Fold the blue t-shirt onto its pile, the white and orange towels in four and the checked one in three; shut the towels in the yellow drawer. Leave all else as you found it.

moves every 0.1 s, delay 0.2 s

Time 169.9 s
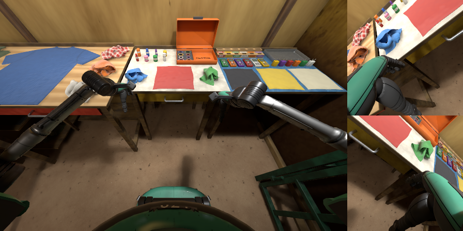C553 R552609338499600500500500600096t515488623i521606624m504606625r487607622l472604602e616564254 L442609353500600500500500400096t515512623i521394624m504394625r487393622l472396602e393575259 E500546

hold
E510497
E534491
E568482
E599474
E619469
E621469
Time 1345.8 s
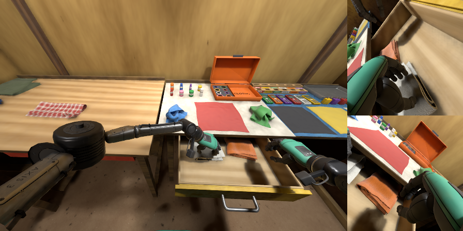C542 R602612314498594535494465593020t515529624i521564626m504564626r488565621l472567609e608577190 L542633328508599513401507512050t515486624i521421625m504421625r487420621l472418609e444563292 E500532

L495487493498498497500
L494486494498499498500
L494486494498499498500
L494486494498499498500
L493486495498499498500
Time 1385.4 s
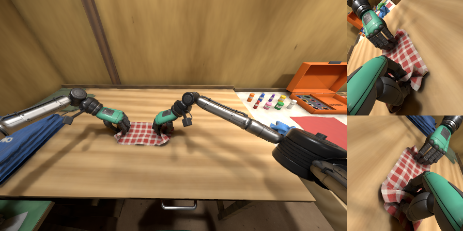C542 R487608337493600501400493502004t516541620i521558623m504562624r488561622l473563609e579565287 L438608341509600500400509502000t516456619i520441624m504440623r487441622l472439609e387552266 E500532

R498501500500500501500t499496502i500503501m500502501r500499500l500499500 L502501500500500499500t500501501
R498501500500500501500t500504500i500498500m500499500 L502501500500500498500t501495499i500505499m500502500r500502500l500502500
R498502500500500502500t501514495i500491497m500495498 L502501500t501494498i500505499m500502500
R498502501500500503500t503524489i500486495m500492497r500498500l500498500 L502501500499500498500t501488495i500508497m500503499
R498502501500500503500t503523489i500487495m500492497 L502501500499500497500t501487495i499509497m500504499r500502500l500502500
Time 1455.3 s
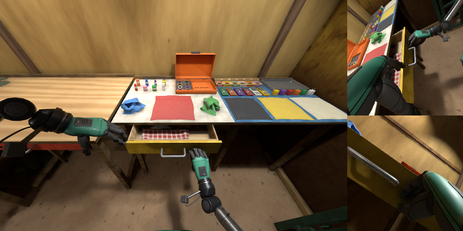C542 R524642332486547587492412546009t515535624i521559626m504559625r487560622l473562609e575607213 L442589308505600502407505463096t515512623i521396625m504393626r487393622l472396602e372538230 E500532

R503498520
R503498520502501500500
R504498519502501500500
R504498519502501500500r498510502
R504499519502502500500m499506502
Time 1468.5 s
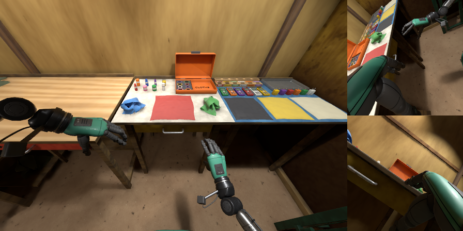C542 R538631326486552585491414551096t515488623i521601626m504607626r487607622l473601604e583602202 L442589308505600502407505463096t515512623i521396625m504393626r487393622l472396602e372538230 E500532

R505492491498498499500
R506492491498498500500
R506491492497499500500
R506491492497499499500
R506491492498498500500
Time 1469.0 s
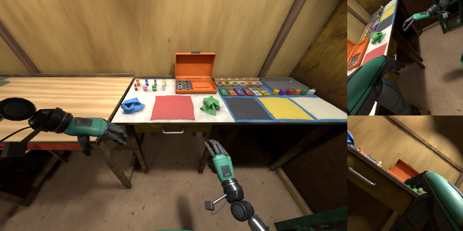C542 R542627322484556581489417554096t515488623i521601626m504607626r487607622l473601604e588598197 L442589308505600502407505463096t515512623i521396625m504393626r487393622l472396602e372538230 E500532

R506491492498498500500
R506492491498498499500
R506491491498499499500
R505492492498499500500
R504493493498498500500
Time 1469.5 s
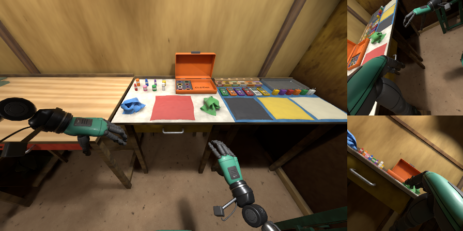C542 R545622317482560578486420558096t515488623i521601626m504607626r487607622l473601604e590594191 L442589308505600502407505463096t515512623i521396625m504393626r487393622l472396602e372538230 E500532

R504494495498499500500
R503496496
R502497498499500500500
R501499499
hold
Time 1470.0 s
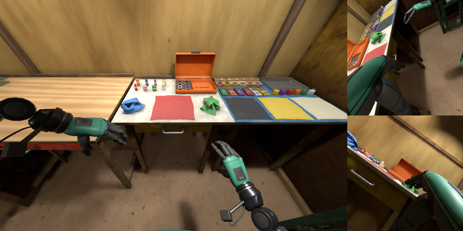C542 R547619314481562576485422560096t515488623i521601626m504607626r487607622l473601604e590591187 L442589308505600502407505463096t515512623i521396625m504393626r487393622l472396602e372538230 E500532

R500500500
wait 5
E501499
E515497
E542493
E576488
E608483
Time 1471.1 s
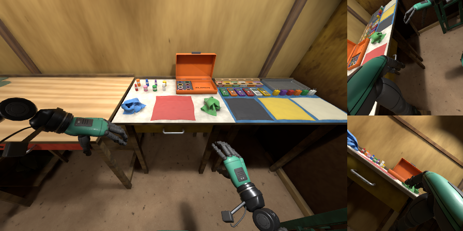C541 R548619313482562576485422561096t515488623i521601626m504607626r487607622l473601604e590591185 L443589308505600502407505465096t515512623i521396625m504393626r487393622l472396602e372538232 E501531

E629480
E637478
E629480
E606483
E572489
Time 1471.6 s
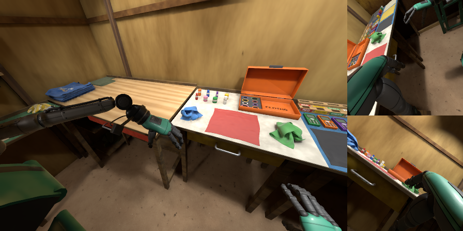C535 R585622276523562575519422560096t515488623i521601626m504607626r487607622l473601604e555593145 L492592326505600499402505517096t515512623i521396625m504393626r487393622l472396602e392540296 E532526

hold
hold
hold
hold
hold
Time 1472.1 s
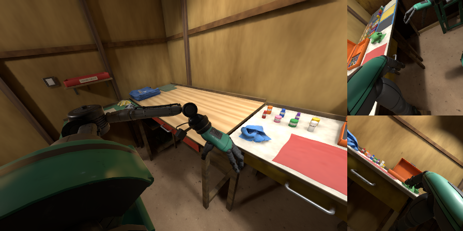C529 R597624240550562560540422548096t515488623i521601626m504607626r487607622l473601604e519595130 L530594321504600497416505553096t515512623i521396625m504393626r487393622l472396602e426543332 E554523

hold
hold
hold
hold
hold
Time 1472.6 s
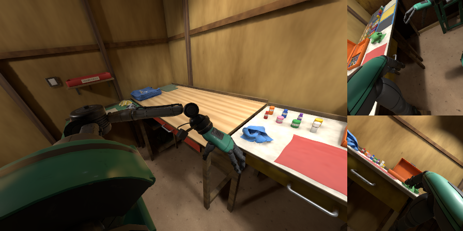C528 R597624239550562560540422548096t515488623i521601626m504607626r487607622l473601604e519595130 L530594321504600497416505554096t515512623i521396625m504393626r487393622l472396602e426543332 E554523

hold
hold
hold
hold
hold
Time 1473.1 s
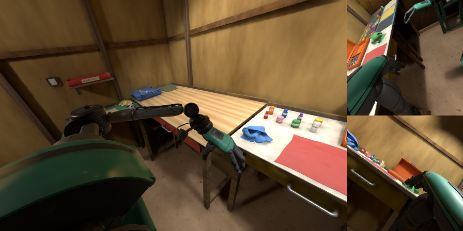C528 R597624239550562560540422548096t515488623i521601626m504607626r487607622l473601604e519595130 L530594321504600497416505554096t515512623i521396625m504393626r487393622l472396602e426543332 E554523

done
